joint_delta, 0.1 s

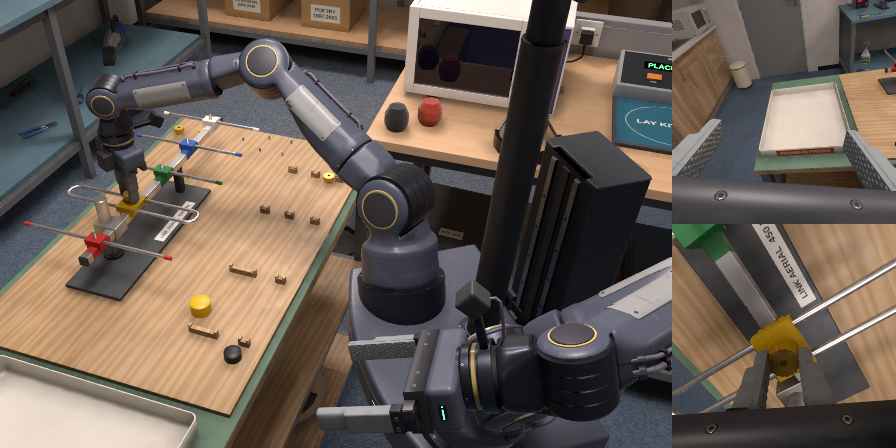R joints 49 48 36 54 -45 79 -45, 520 -547 148, 0 0 -100, -47 88 0, 25. L joints 2 -49 -18 133 32 46 91, 295 255 421, 84 -44 -31, -52 -81 -27, 110. Torso joints 552. Base. Camera 435 667 972, -23 -75 -62, -96 28 1

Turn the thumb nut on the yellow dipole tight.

R487490463503528490786490 L501500502498500502502500 T499 B500500500
